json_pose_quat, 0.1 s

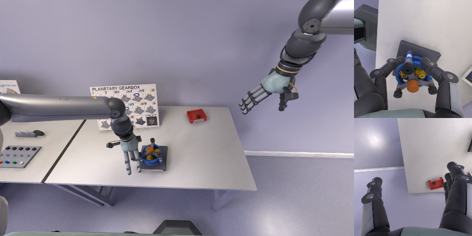R 527 -325 397, 0 0 -100, 0 100 0, 126, tips 0 -75 145, 23 74 147, 0 74 147, -23 74 147. L 467 229 118, 0 0 -100, 97 25 0, 31, tips 0 24 145, 23 -103 129, 0 -24 147, -23 -102 130. Base. Camera 135 2 746, 68 2 -73, 2 -100 0
{"right": {"position": [0.527, -0.325, 0.397], "rotation": [0.001, 0.000, -1.000, 0.000], "gripper": 0.126, "thumb": [0.000, -0.075, 0.145], "index": [0.023, 0.074, 0.147], "middle": [0.000, 0.074, 0.147], "ring": [-0.023, 0.074, 0.147]}, "left": {"position": [0.467, 0.229, 0.118], "rotation": [0.002, -0.614, -0.789, 0.000], "gripper": 0.031, "thumb": [0.000, 0.024, 0.145], "index": [0.023, -0.103, 0.129], "middle": [0.000, -0.024, 0.147], "ring": [-0.023, -0.102, 0.130]}, "base": [0.000, 0.000, 0.000]}

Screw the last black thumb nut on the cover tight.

{"right": {"position": [0.528, -0.325, 0.397], "rotation": [0.001, 0.000, -1.000, 0.001]}, "left": {"position": [0.446, 0.218, 0.117], "rotation": [-0.010, -0.614, -0.789, 0.001], "gripper": 0.029, "index": [0.023, -0.104, 0.129], "middle": [0.000, -0.022, 0.147]}}
